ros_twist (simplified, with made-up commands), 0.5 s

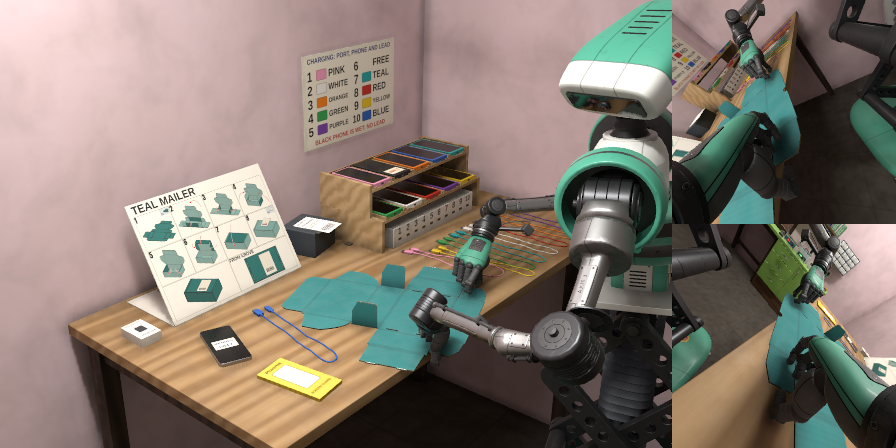R 364 -118 -1, 9 15 -98, 4 99 15, 26, tips 16 19 106, 16 76 108, 6 43 74, -10 40 66, -21 39 60. L 350 185 -4, 8 -13 -99, -11 98 -14, 27, tips 16 -18 107, 16 -76 107, 6 -44 74, -10 -40 66, -21 -39 59. Base. Camera -96 1638 921, 40 -84 -38, -91 -42 -2

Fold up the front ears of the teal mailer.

right_twist: {linear: {x: 0.006, y: 0.023, z: 0.009}, angular: {x: 0.00, y: 0.00, z: 0.00}}
right_gripper: {position: 0.029}
right_thumb: {thumb_x: 0.000, thumb_y: 0.000, thumb_z: 0.000}
right_index: {index_x: 0.000, index_y: 0.000, index_z: 0.000}
right_middle: {middle_x: 0.000, middle_y: 0.000, middle_z: 0.000}
right_ring: {ring_x: 0.000, ring_y: 0.000, ring_z: 0.000}
right_little: {little_x: 0.000, little_y: 0.000, little_z: 0.000}
left_twist: {linear: {x: 0.000, y: -0.027, z: 0.002}, angular: {x: 0.00, y: 0.00, z: 0.00}}
left_gripper: {position: 0.028}
left_thumb: {thumb_x: 0.000, thumb_y: 0.000, thumb_z: 0.000}
left_index: {index_x: 0.000, index_y: 0.000, index_z: 0.000}
left_middle: {middle_x: 0.000, middle_y: 0.000, middle_z: 0.000}
left_ring: {ring_x: 0.000, ring_y: 0.000, ring_z: 0.000}
left_little: {little_x: 0.000, little_y: 0.000, little_z: 0.000}
cmd_vel: {linear: {x: 0.000, y: 0.000}, angular: {z: 0.000}}
